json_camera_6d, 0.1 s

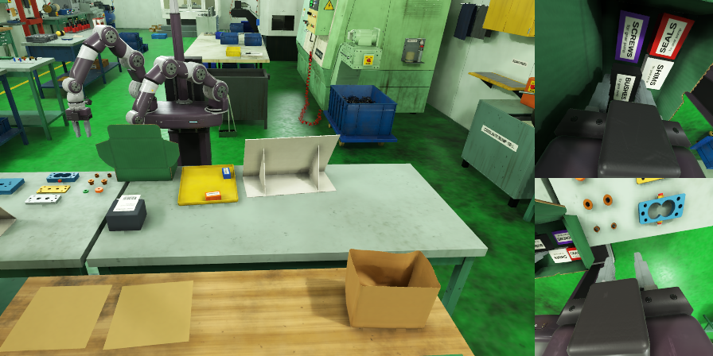R -859 -205 1628, -1 90 44, -100 2 -7, 36. L -598 -75 1681, -1 87 50, -2 -50 87, 46. Base. Camera 1695, 2 -87 -49
{"right": {"position": [-0.859, -0.205, 1.628], "rotation": [0.074, 0.440, -0.895, -0.997, 0.020, -0.072], "gripper": 0.036}, "left": {"position": [-0.598, -0.075, 1.681], "rotation": [-1.000, -0.003, -0.020, -0.016, -0.499, 0.867], "gripper": 0.046}, "base": [0.000, 0.000, 0.000]}

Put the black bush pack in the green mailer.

{"right": {"position": [-0.858, -0.206, 1.628], "rotation": [0.074, 0.441, -0.895, -0.997, 0.020, -0.073], "gripper": 0.036}, "left": {"position": [-0.598, -0.065, 1.687], "rotation": [-1.000, -0.009, -0.026, -0.018, -0.495, 0.869], "gripper": 0.036}, "base": [0.000, 0.000, 0.000]}
